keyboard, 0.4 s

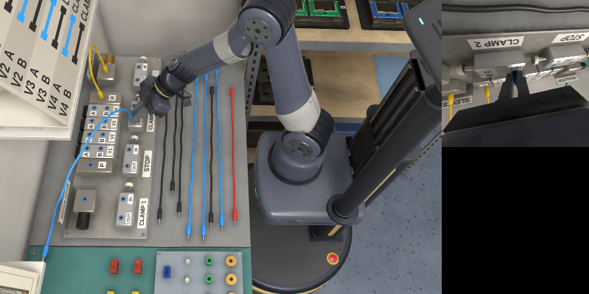R -212 1009 649, -67 70 -25, 34 -1 -94, 11. Base. Camera 1073, 3 88 48, 100 -4 0

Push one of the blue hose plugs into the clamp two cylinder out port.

> z12
